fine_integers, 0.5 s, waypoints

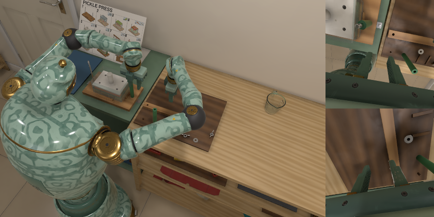R 538 -240 109, -1 0 -100, -98 -18 1, 42. L 435 -87 194, 0 2 -100, 14 -99 -2, 34. Base. Camera -196 -614 1123, 51 30 -81, 53 -85 2
53765,-23977,10948,24077,-20105,-86,4223,43486,-8724,19376,-31181,-2211,-5,3384,0,0,0

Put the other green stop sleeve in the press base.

53751,-23924,10947,24081,-20105,-82,4224,42852,-9378,18822,-31221,-2211,6,3384,3,13,-1
